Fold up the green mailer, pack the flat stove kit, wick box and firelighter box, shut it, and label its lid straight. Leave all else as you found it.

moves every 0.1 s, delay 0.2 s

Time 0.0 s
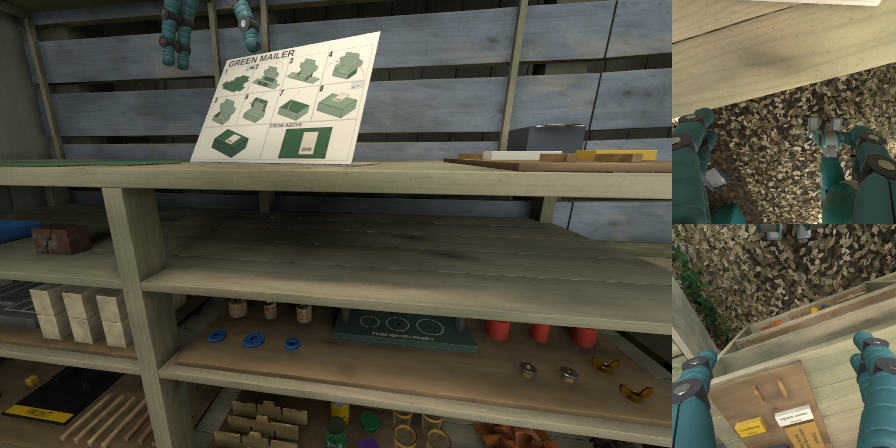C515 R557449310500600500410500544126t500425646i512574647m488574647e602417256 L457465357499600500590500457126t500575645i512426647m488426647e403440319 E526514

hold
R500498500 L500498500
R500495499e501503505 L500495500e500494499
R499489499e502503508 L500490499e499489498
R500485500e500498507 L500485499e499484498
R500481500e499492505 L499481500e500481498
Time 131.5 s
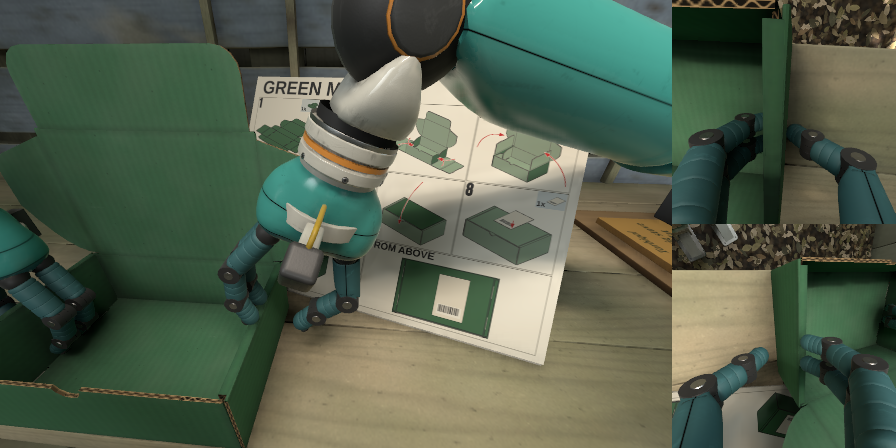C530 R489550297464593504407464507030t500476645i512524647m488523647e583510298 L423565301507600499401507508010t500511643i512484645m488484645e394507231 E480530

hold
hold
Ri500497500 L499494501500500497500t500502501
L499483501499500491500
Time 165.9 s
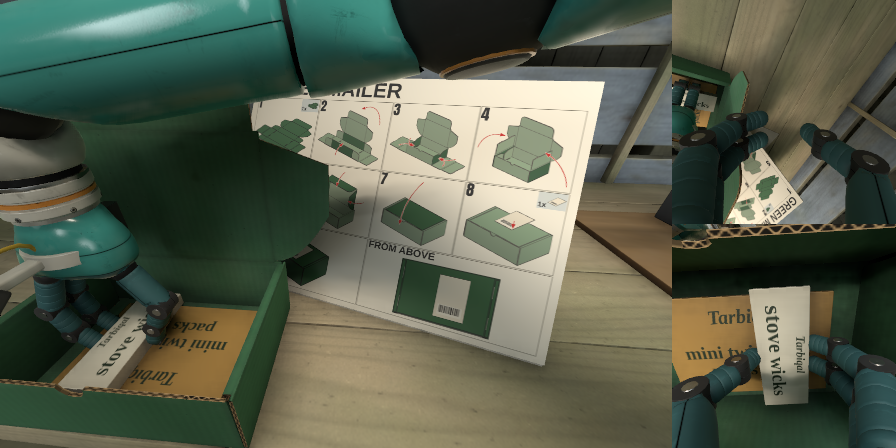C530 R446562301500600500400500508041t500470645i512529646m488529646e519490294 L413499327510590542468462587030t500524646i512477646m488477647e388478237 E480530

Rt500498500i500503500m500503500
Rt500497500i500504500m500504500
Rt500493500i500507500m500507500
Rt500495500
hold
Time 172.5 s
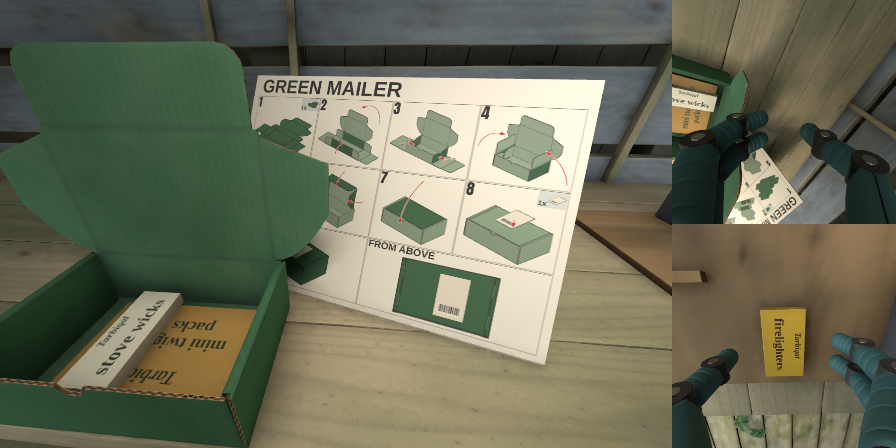C530 R676550309501600500505500600088t500447645i512552646m488552647e637450261 L413499327510590542468462587030t500524646i512477646m488477647e387477238 E480530

R505512500500502500500t500514500i500487500m500488500
R509523499500502500500i500487500m500488500
R507527499t500507500i500487500m500488500
R503524500500501500500t500503500i500488500m500488500
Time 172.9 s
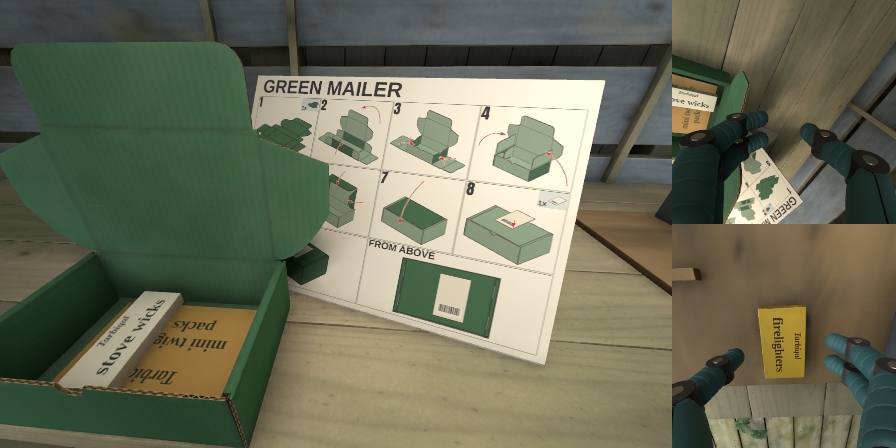C530 R678553309501600500507500600072t500456645i512545646m488545647e637452262 L413499327510590542468462587030t500524646i512477646m488477647e388477238 E480530

R501514500t500503500i500488500m500488500
Rt500510500i500495500m500494500
Rt500511500i500502500m500495500
Rt500504499i500497499m500496499
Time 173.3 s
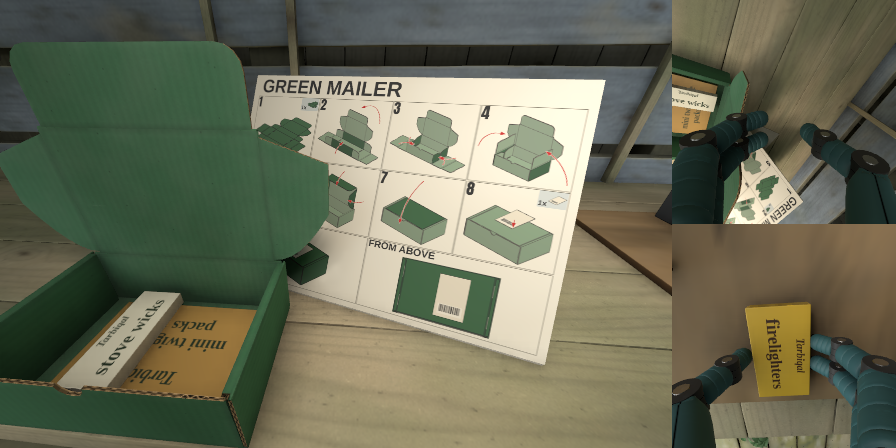C530 R679561309501600500508500600053t500461645i512531646m488531647e636459266 L413499327510590542468463587030t500524646i512477646m488477647e387478238 E480530

Rt500511497i500486497m500487497
Rt500521494i500477495m500479494
Rt500525493i500479495m500479494
Rt500527492i500479494m500479494
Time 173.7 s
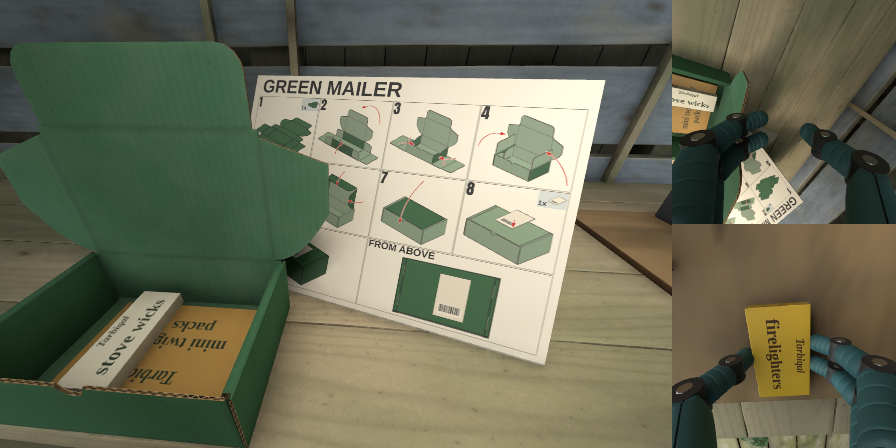C530 R679561309501600500508500600049t500464645i512530646m488530646e636459266 L413499327510590542468462587030t500524646i512477646m488477647e387477238 E480530

hold
hold
R500483499
R498466497
R491458496500499499500
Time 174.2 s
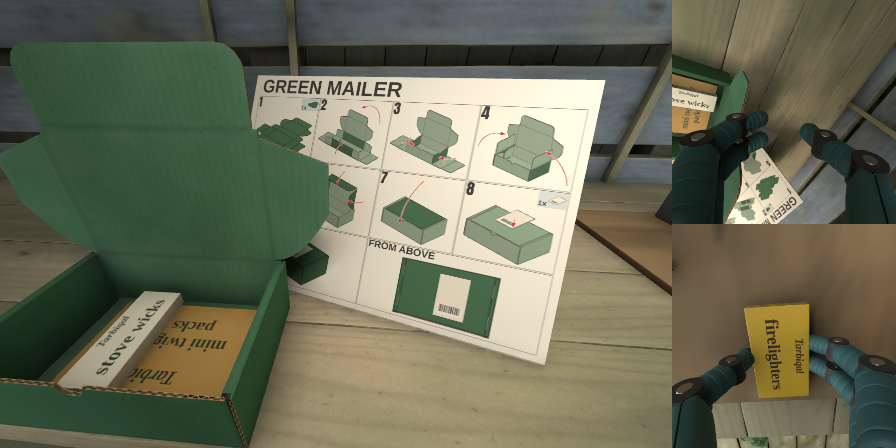C530 R679561309501600499508500600047t500465645i512529646m488529646e636459266 L413499327510590542468463587030t500524646i512477646m488477647e387477238 E480530

R481462495
R467471496500497500500
R454481495499496500500
R446487496499495500500e499480477
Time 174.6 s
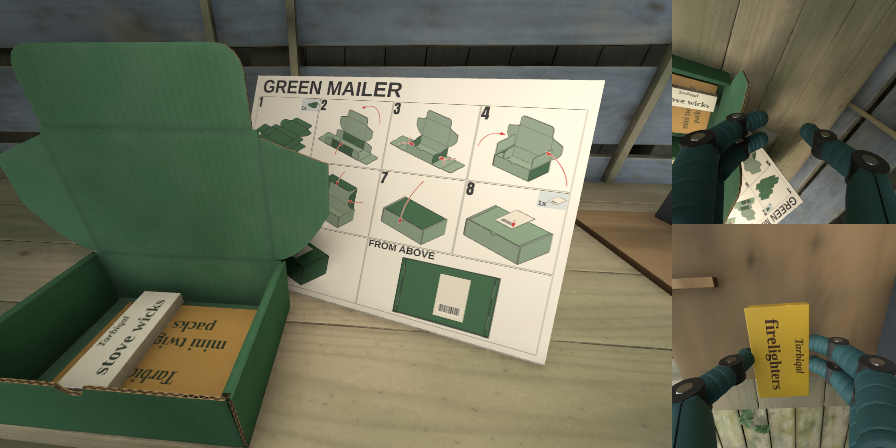C530 R674545307502600500507500600047t500465645i512529646m488529646e637446258 L413499327510590542468462587030t500524646i512477646m488477647e387477238 E480530

R445489496500495500500
R444490495500495501500
R444490494499495501500
R444490495499495500500
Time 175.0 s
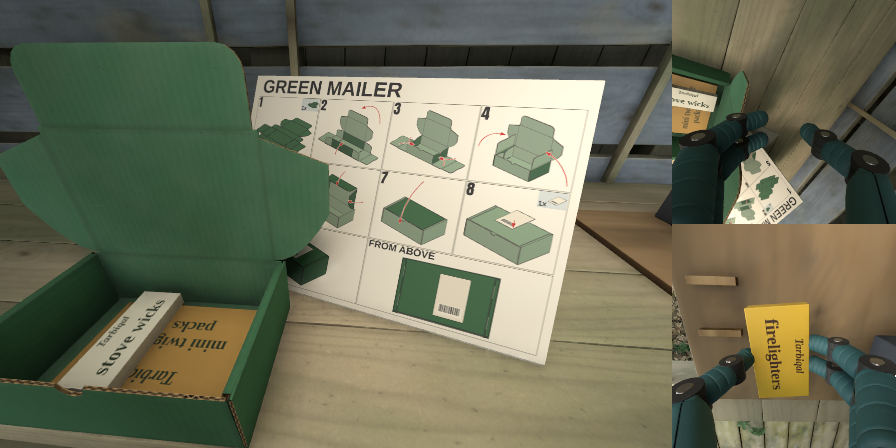C530 R651539306503600500500500600047t500465645i512529646m488529646e636437248 L413499327510590542468462587030t500524646i512477646m488477647e388477238 E480530

R445490496500495500500
R444490496500495500500
R444490496499496500500
R444490495499495501500
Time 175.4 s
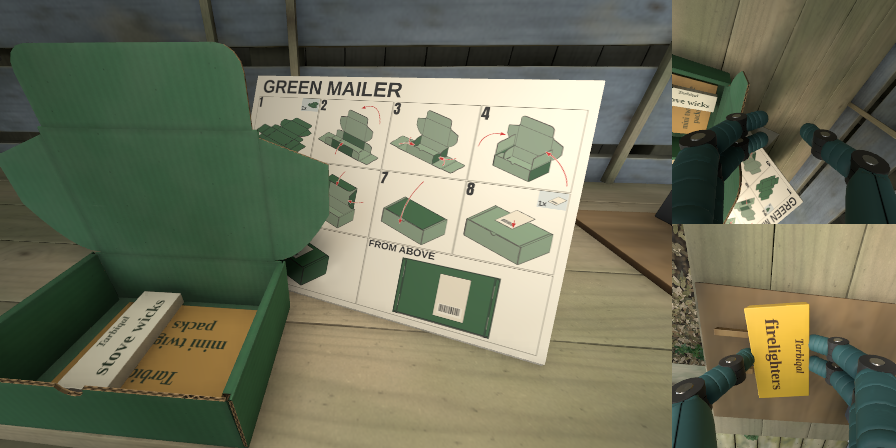C530 R627535304503600500492500600047t500465645i512529646m488529646e635432244 L413499327510590542468463587030t500524646i512477646m488477647e388478238 E480530

R445490495499495501500
R445491494498494501500
R444492494497494501500
R444492494497494501500
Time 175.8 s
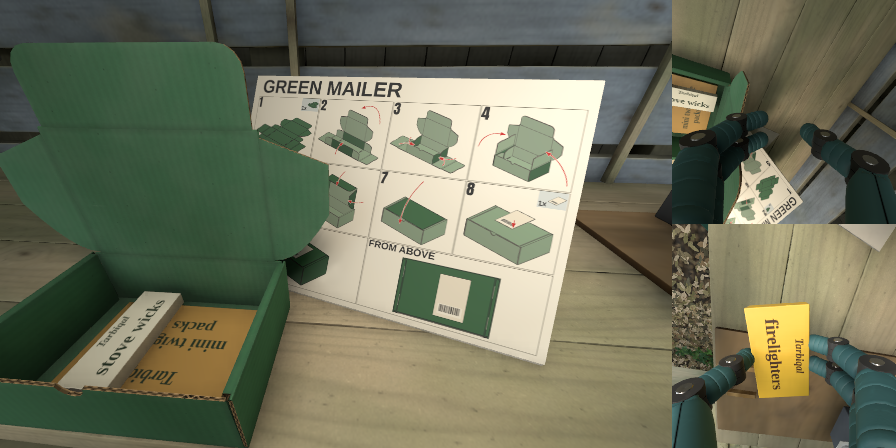C530 R603530302503600499485501599047t500465645i512529646m488529646e635433247 L413499327510590542468463587030t500524646i512477646m488477647e388478238 E480530

R444492493497493501500
R444493492496493501500
R444494493496493501500
R444496493497490501500e481532550 Le500500499
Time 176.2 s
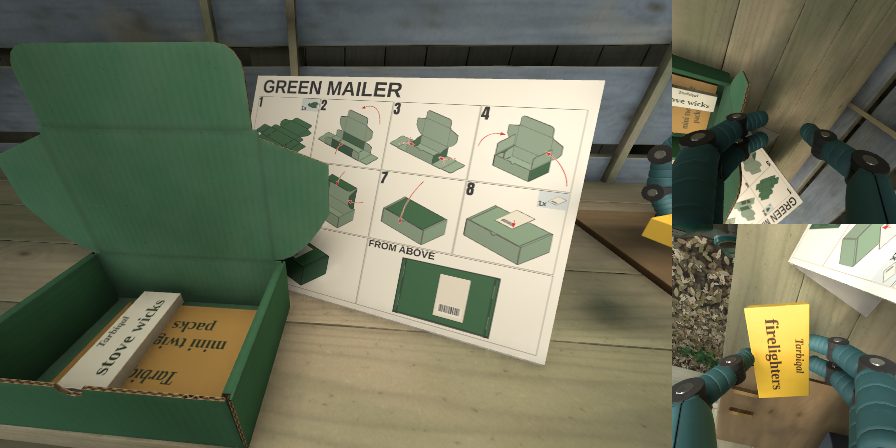C530 R579527299503600496475505597047t500465645i512529646m488529646e635441259 L413499327510590542468463587030t500524646i512477646m488477647e388478238 E480530

R444498494499487501500e472529551
R444502494500483501500
R444506494500479501500
R444508494501477501500
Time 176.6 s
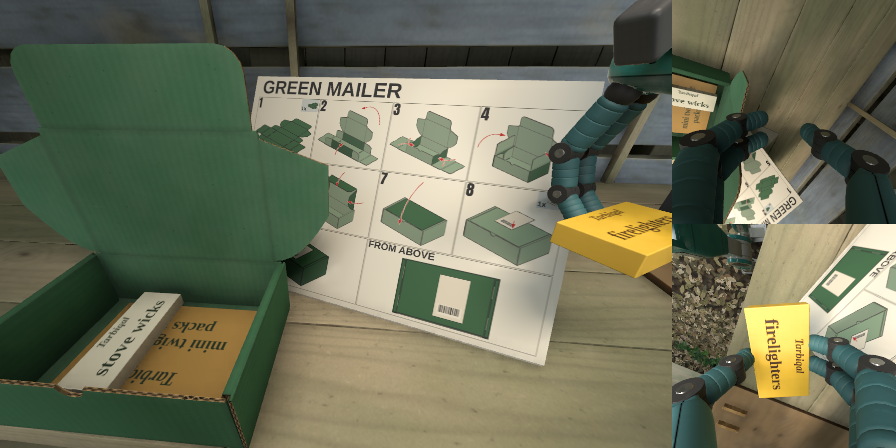C530 R555526296503600493460507591047t500465645i512529646m488529646e627455280 L413499327510590543468462587030t500524646i512477646m488477647e388478237 E480530

R444508495502476501500
R444509495502475501500
R444509495502475501500
R444509495503476502500
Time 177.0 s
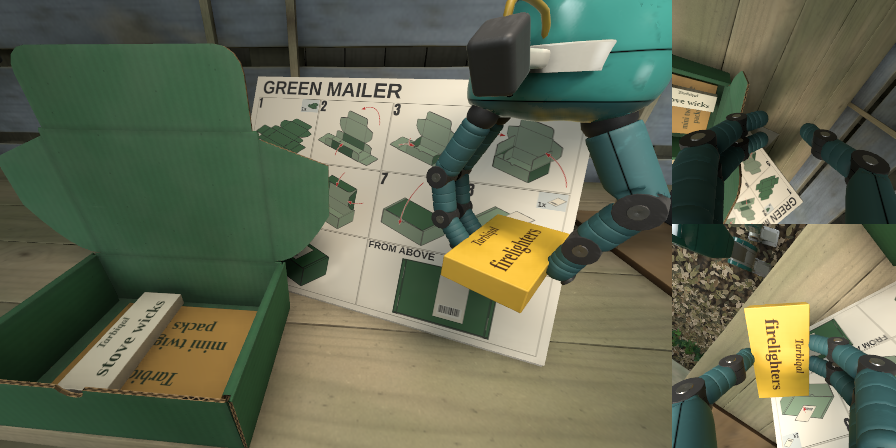C530 R531529294504600496431506572047t500465645i512529646m488529646e606468299 L413499327510590542468463587030t500524646i512477646m488477647e388478237 E480530

R445509497502477502500
R445508500501479501500
R445507503501482502500e446504507
R446507506501485502500
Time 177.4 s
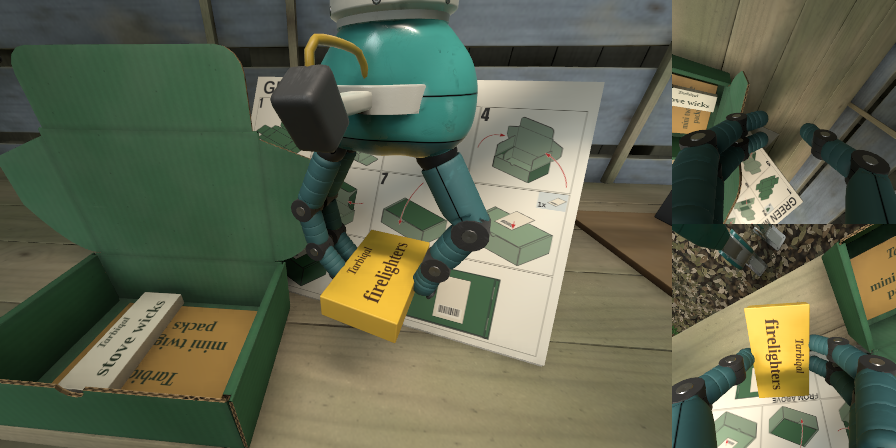C530 R507533293503600499410503544047t500465645i512529646m488529646e580476309 L413499327510590542468463587030t500524646i512477646m488477647e388478237 E480530

R447506508500486502500
R446505509500487502500
R447506509500488502500
R453506508500489501500
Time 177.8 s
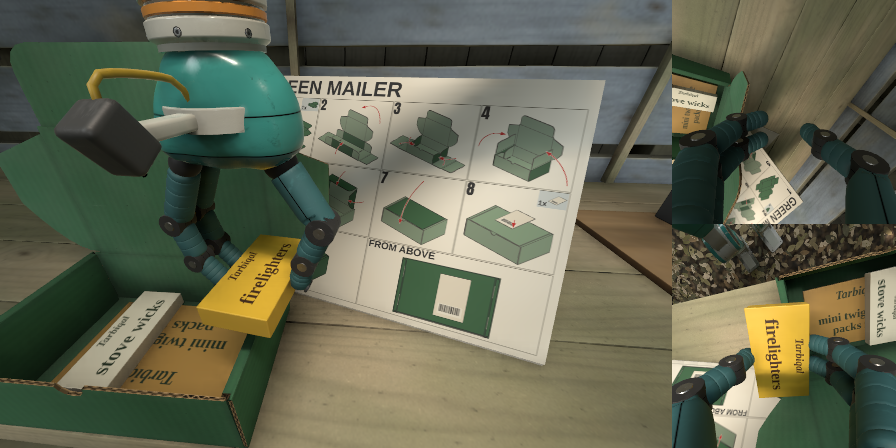C530 R483536295502600500403502522047t500465645i512529646m488529646e558477311 L413499327510590542468462587030t500524646i512477646m488477647e387477238 E480530

R463504507501491501500
R480502504
R494500502
R500500501500500501500
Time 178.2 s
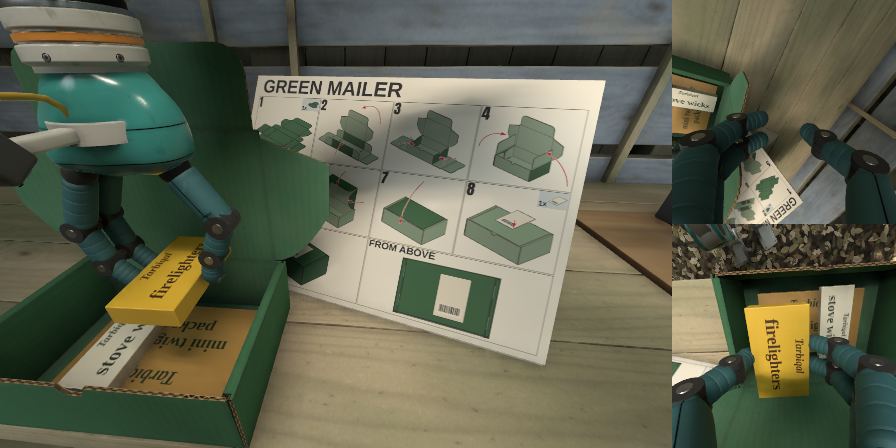C530 R465538298501600500400501508047t500465645i512529646m488529646e540478307 L413499327510590542468463587030t500524646i512477646m488477647e388477238 E480530

hold
hold
R500512501
R500526501
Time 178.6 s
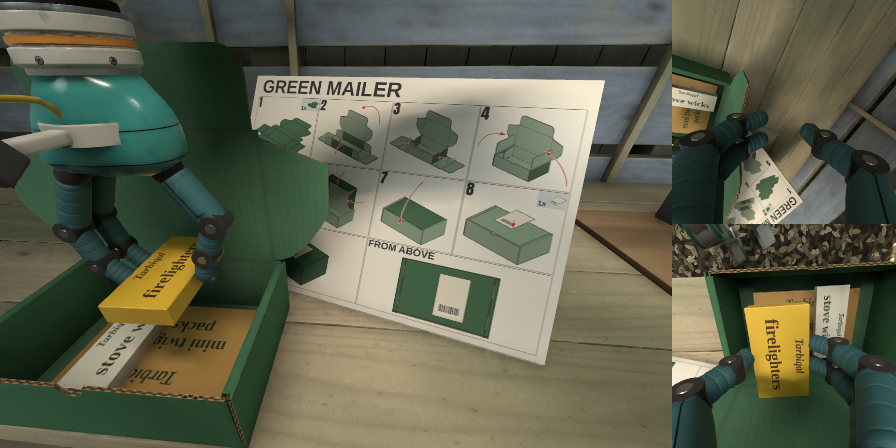C530 R464538299500600500400500508047t500465645i512529646m488529646e538478307 L413499327510590542468462587030t500524646i512477646m488477647e387477238 E480530

R501535500
R500535500
R500531500
R500527500
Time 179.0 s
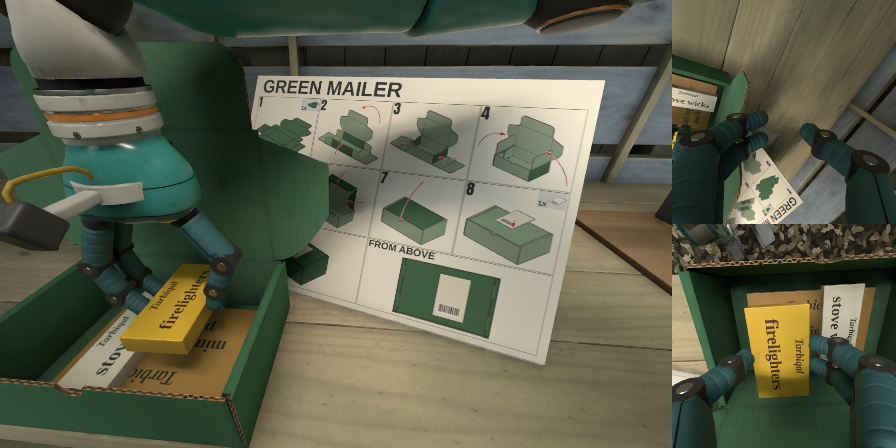C530 R465549299500600500400500508047t500465645i512529646m488529646e538484306 L413499327510590542468463587030t500524646i512477646m488477647e387478238 E480530

R500521500e499508497
R501516500
R500508501
hold
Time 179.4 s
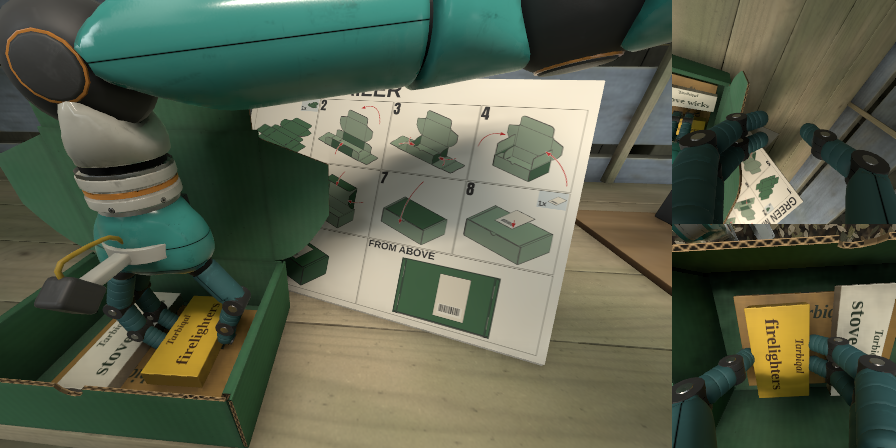C530 R465560299500600500400500507047t500465645i512529646m488529646e538490304 L413499327510590542468462587030t500524646i512477646m488477647e387478238 E480530

R500500500
hold
Rt500520495i500484496m500484496
Rt500507499i500494499m500495499
Rt500499500i500501500m500501500
Rt500498500i500502500m500502500
Rt500498500i500503500m500503500
